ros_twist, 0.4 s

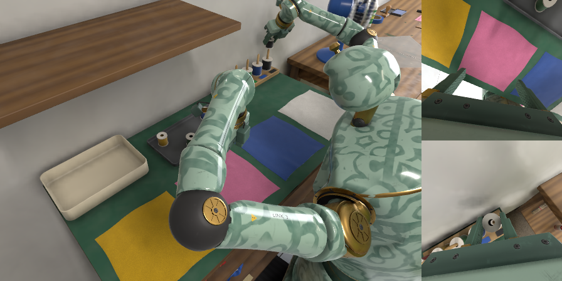R 638 -540 955, 45 -30 -84, -55 -84 1, 35. L 453 165 949, 0 0 -100, 0 -100 0, 110. Base. Camera 229 608 1480, 38 -61 -69, -85 -53 0

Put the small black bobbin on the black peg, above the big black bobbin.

right_twist: {linear: {x: -0.001, y: 0.000, z: -0.024}, angular: {x: 0.00, y: 0.00, z: 0.00}}
right_gripper: {position: 0.032}
left_twist: {linear: {x: 0.000, y: 0.000, z: 0.000}, angular: {x: 0.00, y: 0.00, z: 0.00}}
left_gripper: {position: 0.110}
cmd_vel: {linear: {x: 0.000, y: 0.000}, angular: {z: 0.000}}
